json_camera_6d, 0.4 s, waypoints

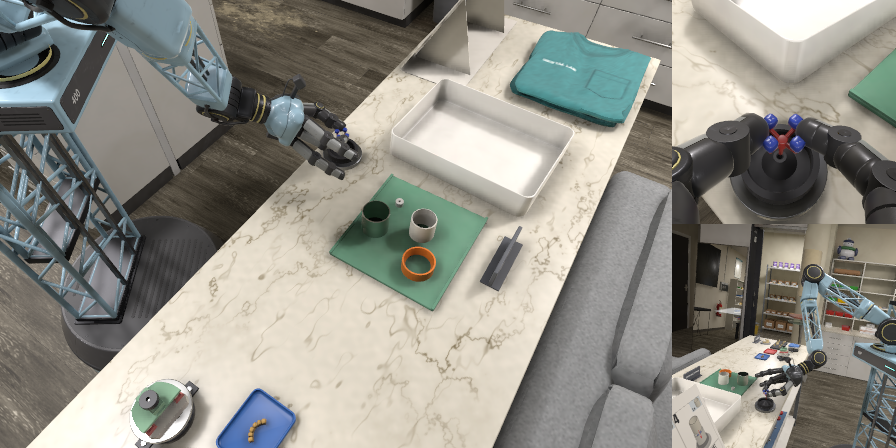R 5 -212 1060, 88 17 44, 15 79 -60, 19, tips 0 -23 175, 30 106 171, 0 19 178, -30 106 171. Camera 808, -2 -59 -80
{"arm": {"position": [0.005, -0.212, 1.060], "rotation": [0.452, -0.590, -0.669, 0.147, 0.789, -0.597], "gripper": 0.019, "thumb": [0.000, -0.023, 0.175], "index": [0.030, 0.106, 0.171], "middle": [0.000, 0.019, 0.178], "ring": [-0.030, 0.106, 0.171]}}

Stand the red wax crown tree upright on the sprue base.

{"arm": {"position": [0.005, -0.205, 1.068], "rotation": [0.452, -0.590, -0.669, 0.147, 0.789, -0.597], "gripper": 0.004, "thumb": [0.000, -0.020, 0.175], "index": [0.030, 0.105, 0.171], "middle": [0.000, 0.014, 0.177], "ring": [-0.030, 0.105, 0.171]}}
